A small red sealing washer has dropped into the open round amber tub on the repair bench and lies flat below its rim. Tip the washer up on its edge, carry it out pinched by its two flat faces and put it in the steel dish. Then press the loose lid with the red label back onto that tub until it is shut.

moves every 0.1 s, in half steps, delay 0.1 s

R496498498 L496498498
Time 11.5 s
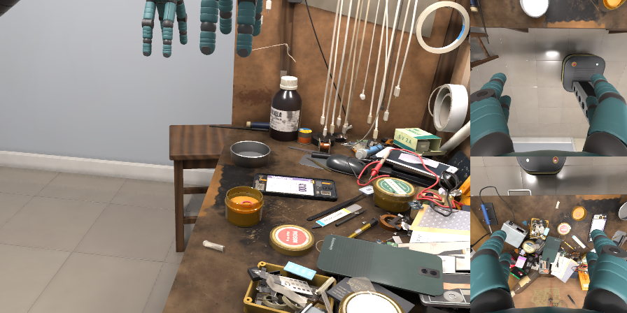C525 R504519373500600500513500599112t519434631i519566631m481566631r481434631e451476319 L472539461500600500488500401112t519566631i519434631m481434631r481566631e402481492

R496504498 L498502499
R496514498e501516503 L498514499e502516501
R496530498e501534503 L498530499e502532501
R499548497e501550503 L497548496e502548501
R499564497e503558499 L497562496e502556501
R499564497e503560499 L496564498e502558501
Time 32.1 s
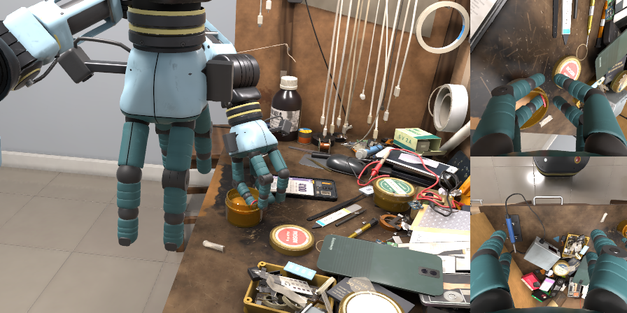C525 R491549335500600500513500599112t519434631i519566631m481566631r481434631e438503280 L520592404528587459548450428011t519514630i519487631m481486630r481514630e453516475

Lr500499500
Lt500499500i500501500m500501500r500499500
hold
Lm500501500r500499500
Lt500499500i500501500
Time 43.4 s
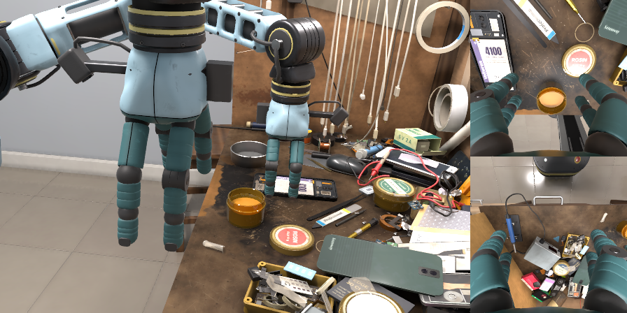C525 R491549335500600500513500599112t519434631i519566631m481566631r481434631e438503280 L527582406501600500487500401084t519550631i519450632m481450632r481550631e468520456

L510510462489528472500t500501500e492488507
L510512458487532469500
L511514456486534466500
L512514454488536467500
L512514454488534467500
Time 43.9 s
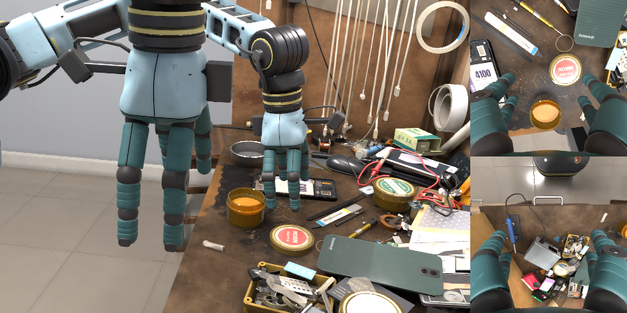C525 R491549335500600500513500599112t519434631i519566631m481566631r481434631e438503280 L529584400517598492469497405091t519554631i519447632m481446632r481553631e466518458

L512514454486534466500e496498507
L511514456486534466500
L508512462488530471500
L506508470489524477500
L504506479494516486500
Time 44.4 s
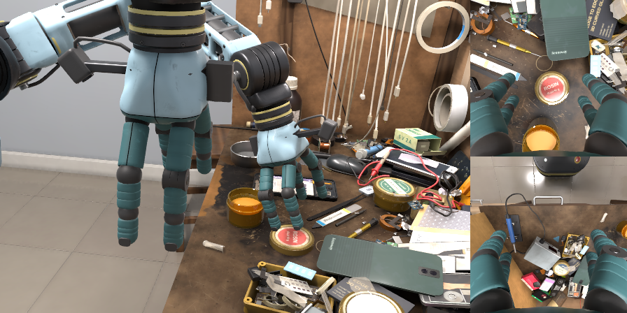C525 R491549335500600500513500599112t519434631i519566631m481566631r481434631e438503280 L533587391535591478448499414091t519554631i519447632m481446632r481553631e465518460

hold
hold
L498498499
hold
hold
L498512499t500498500i500502500m500502500r500497500
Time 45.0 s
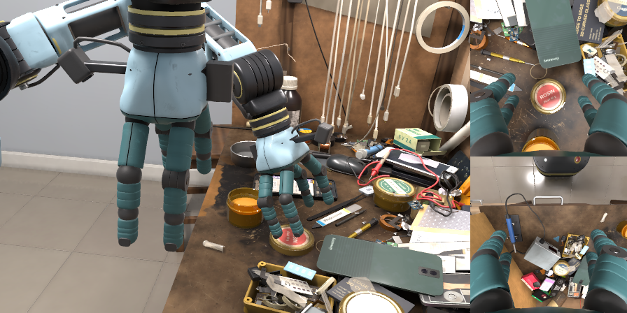C525 R491549335500600500513500599112t519434631i519566631m481566631r481434631e438503280 L533588388539588473442500418091t519554631i519447632m481446632r481553631e465519460

L498528499t500491501i500512501m500512501r500487501
L498542499t500497500i500504500m500503500r500496500
L498546499t500490500i500514500m500514500r500486500
L498542499t500503499i500496499m500496499r500505499
L497534501t500503499i500496499m500497499r500505499
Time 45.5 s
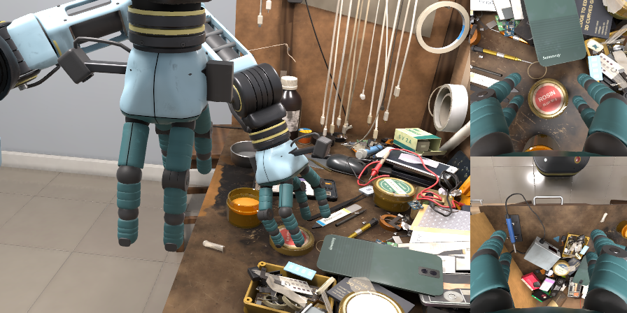C525 R491549335500600500513500599112t519434631i519566631m481566631r481434631e438503280 L534594388538588473442500418073t519545631i519457632m481456632r481543632e466521459

L498524499t500504500m500494499
L498516499t500501500
L498510499r500501500
hold
hold
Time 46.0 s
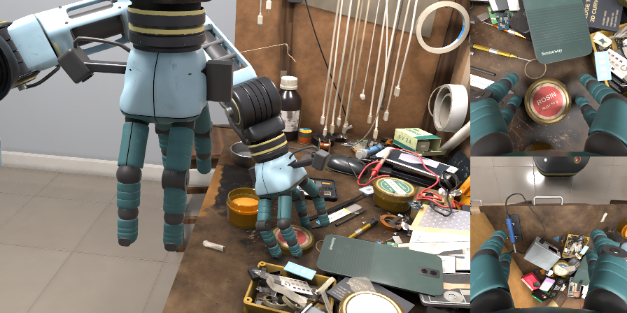C525 R491549335500600500513500599112t519434631i519566631m481566631r481434631e438503280 L534598388539588473442500418083t519549631i519451631m481451631r481549631e467522458

Lt500488500i500512500m500512500r500488500
hold
L499502502t500490500i500511500m500512500r500488500
Li500507500m500510500r500490500
Lt500490499i500516498m500520499r500480499
Lt500484497i500525495m500530495r500469495
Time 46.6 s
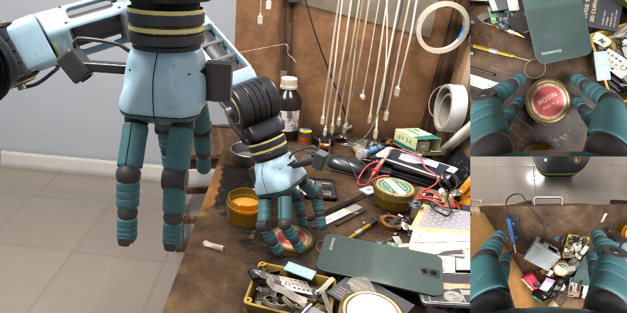C525 R491549335500600500513500599112t519434631i519566631m481566631r481434631e438503280 L533598388538588473442500418058t519537631i519463631m481458631r481543631e467522458

Li500520495m500528495r500471495
Lt500508501i500489501m500505500r500494500
Lm500505500r500493500
Lm500506500
Li500492501m500508500r500491500
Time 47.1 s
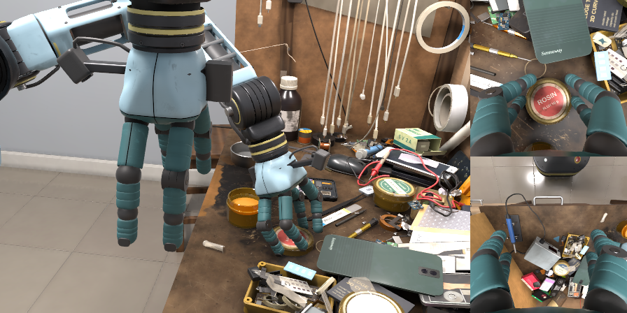C525 R491549335500600500513500599112t519434631i519566631m481566631r481434631e438503280 L533598388538588473442500418045t519533631i519472630m481459631r481542631e467522458

Lm500509500r500490500
Lm500510500r500489500
Lm500511500r500488500
Lm500512500
Lm500513500r500487500
Lm500514499r500486499
Lm500515499r500485499
Lm500516499r500484499
L498494499m500517499r500483499
L498476499r500482499
L497452501m500518498r500481499
L497426501m500519498r500480498
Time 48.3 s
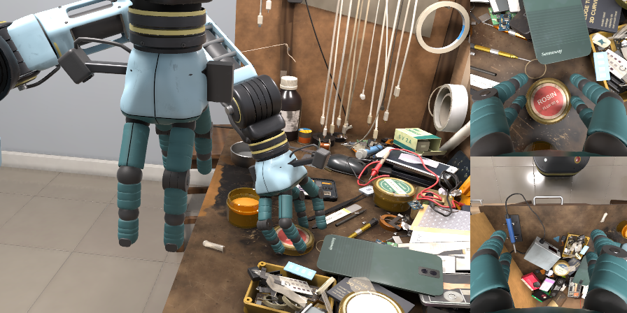C525 R491549335500600500513500599112t519434631i519566631m481566631r481434631e438503280 L534597388538588473442500418057t519537631i519464631m481459631r481541631e467522458

L489416508m500520498r500480498
L478418518m500521497r500479497
L461434532m500522497r500478497
L446458549
L440480553m500523497r500477497
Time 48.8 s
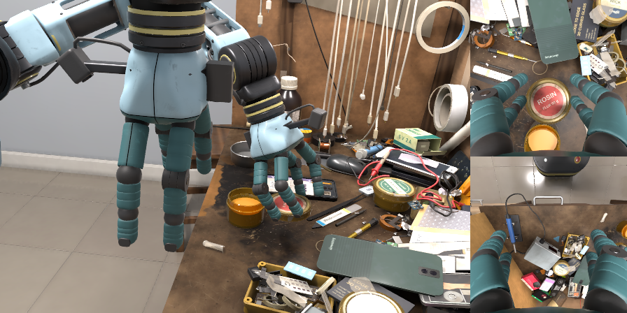C525 R491549335500600500513500599112t519434631i519566631m481566631r481434631e438503280 L530582391539588473442500418057t519537631i519464631m481459631r481541631e462516463

L444492548m500524496r500476496
L458498535m500525496r500475496
hold
Lm500526495r500474495
Lm500527495r500473495
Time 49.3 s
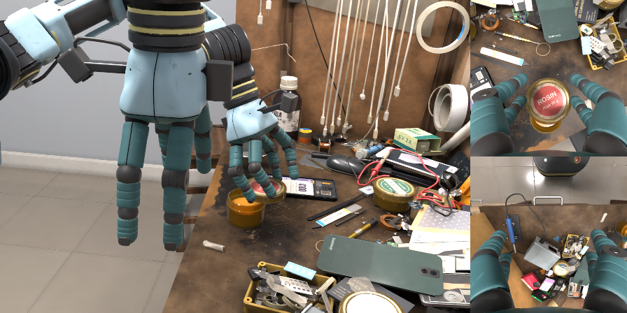C525 R491549335500600500513500599112t519434631i519566631m481566631r481434631e438503280 L522581398539588473442500418057t519537631i519464631m481459631r481541631e455515472

Lm500528495r500472495
Lr500472494
Lm500529494r500471494
L488500510m500530494r500470494
L472502524
L461506534m500531493r500469493
L458512535m500532493
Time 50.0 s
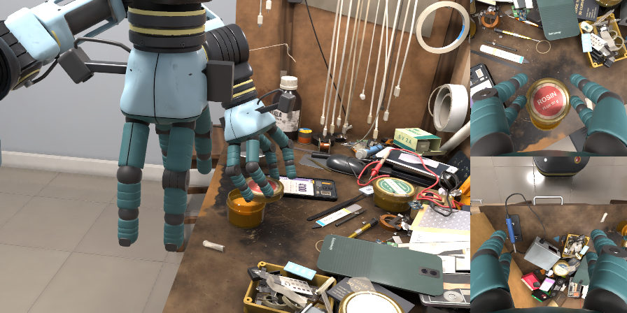C525 R491549335500600500513500599112t519434631i519566631m481566631r481434631e438503280 L520581400539588473442500418057t519537631i519464631m481459631r481540631e453516474

L467516526r500468492
L479522514m500533492r500467492
L491522504m500534492
L496520500m500535492r500466492
L498520499m500535491r500466491
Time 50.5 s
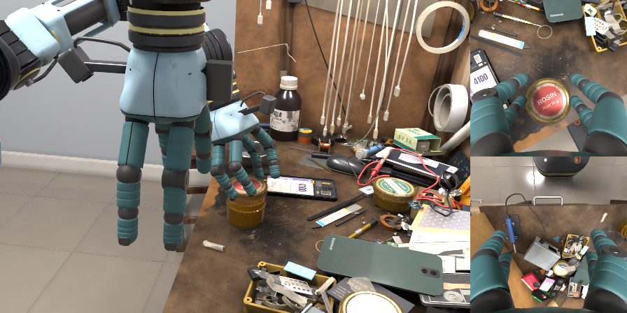C525 R491549335500600500513500599112t519434631i519566631m481566631r481434631e438503280 L515584405539588473442500418057t519537631i519464631m481459631r481540631e449518479

L497518501m500536491r500465491
L498518499r500464490
L498518499m500537490e505496494
L498518499m500538490r500463490e504490491
L498518499e505488489
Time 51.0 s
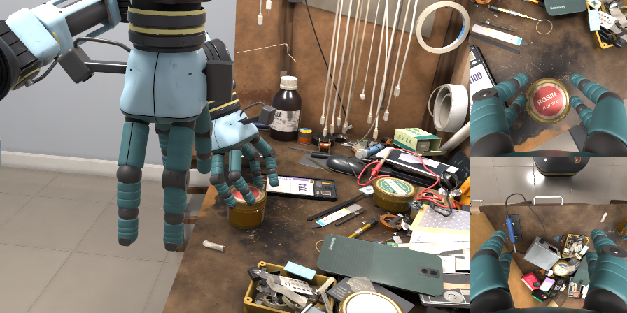C525 R491549335500600500513500599112t519434631i519566631m481566631r481434631e438503280 L515588405538588473442500418057t519537631i519464631m481459631r481540631e450518479

L497520501m500539489e504490491
L498524499m500540489r500462489
L500524500
Lm500541489r500462489
Lm500542488r500461489
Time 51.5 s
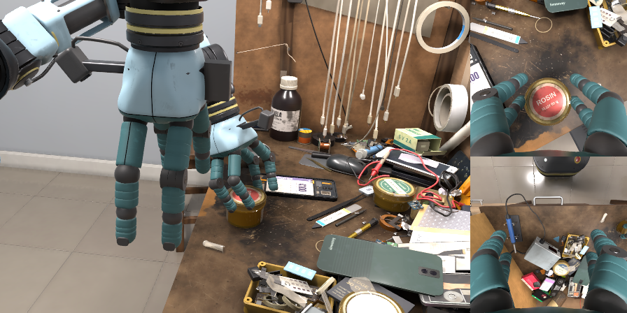C525 R490549335500600500513500599112t519434631i519566631m481566631r481434631e438503280 L515590404539588473442501418057t519537631i519464631m481459631r481539631e450516477

hold
Lm500543488r500460489
hold
Lm500544488r500459489
hold
Lr500458489
L499514502t500503500i500496500m500541489r500461491
L499508502
L499506502t500512500i500487500m500533495r500469496
Lt500511500m500532496r500471497
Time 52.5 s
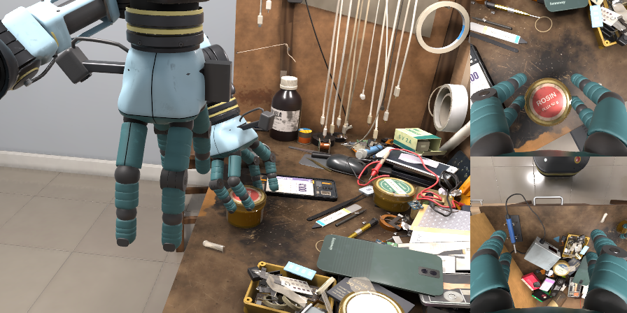C525 R490549335500600500513500599112t519434631i519566631m481566631r481434631e438503280 L515590404539588473442501419061t519539631i519462631m481459631r481540631e451516477

Lm500530496r500472498
Lm500529497r500474498
Lm500527497r500475498
Lm500525498r500477499
Lm500524498r500478499
Lm500522498r500480499
Lm500520499r500482499
Lm500519499r500483499
L498500499t500503500i500497500m500514500r500488500
L498482499m500512501r500490501
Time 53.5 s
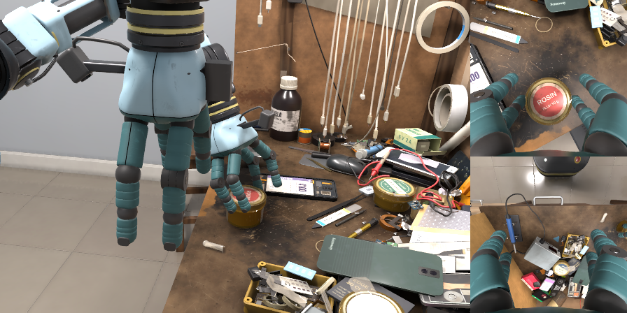C525 R491549335500600500513500599112t519434631i519566631m481566631r481434631e438503280 L515590405539588473442500418083t519549631i519451631m481459632r481541633e450516477

L498460499t500505500i500495500m500507501r500495501
L498440499m500505501r500498501
L491420500m500501501r500499501
L479404501m500499501r500501500
L462392504m500496500r500503500
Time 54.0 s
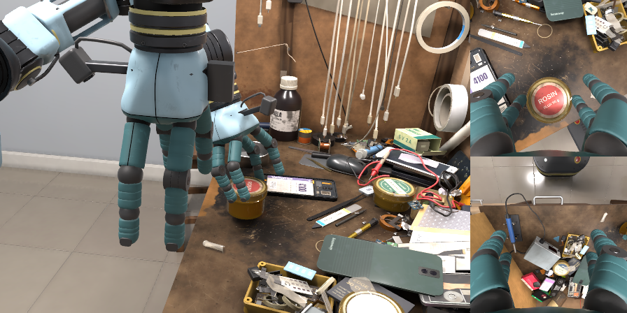C525 R491549335500600500513500599112t519434631i519566631m481566631r481434631e438503280 L515582405539588473442500418093t519555631i519446631m481459633r481544634e448514478

L445390506m500494499r500505499e455488527
L436402506m500490498r500508498
L441420506m500490498r500509498
L455444504
L472470502r500504499
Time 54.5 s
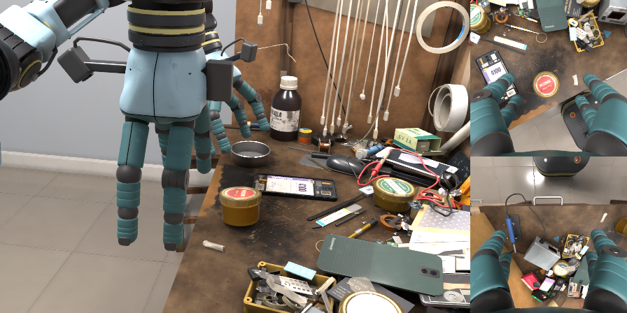C525 R491549335500600500513500599112t519434631i519566631m481566631r481434631e438503280 L506563406539588473442501418093t519555631i519445631m481450632r481551632e440512483

Lm500498499
L493496501
L496498500
Lm500499500
hold
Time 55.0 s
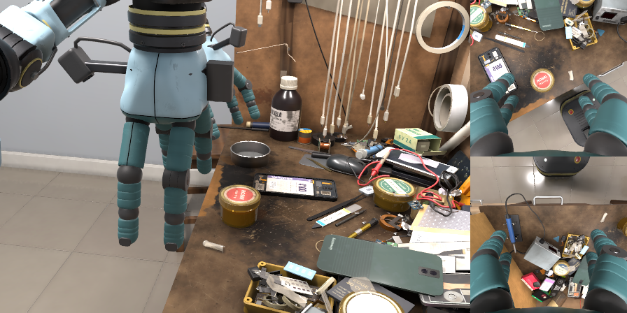C525 R491549335500600500513500599112t519434631i519566631m481566631r481434631e438503280 L503559406539588473442500418093t519555631i519445631m481446631r481555631e438512484

hold
hold
L499500497
hold
hold
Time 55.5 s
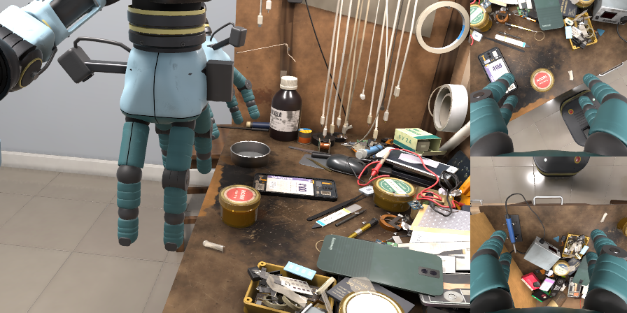C525 R491549335500600500513500599112t519434631i519566631m481566631r481434631e438503280 L502559406539588473442500418093t519555631i519445631m481445631r481555631e438511484

hold
hold
hold
hold
hold
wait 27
done
